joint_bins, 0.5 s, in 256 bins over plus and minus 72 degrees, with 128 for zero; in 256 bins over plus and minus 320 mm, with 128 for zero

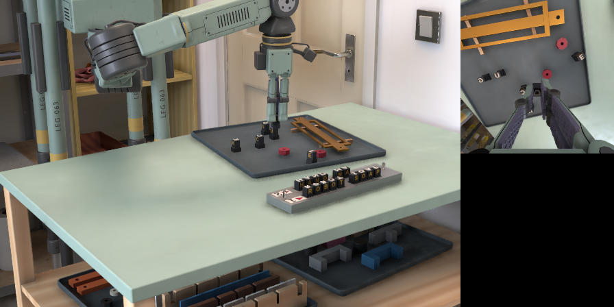R joints 20 105 -72 113 -67 100 24, 539 268 97, -2 0 -100, 96 -27 -2, 12. Torso joints 529. Base. Camera 2009 -461 534, -88 37 -31, 39 92 -2

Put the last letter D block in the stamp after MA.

112 128 112 75 115 129 58 18 128 128 128 128
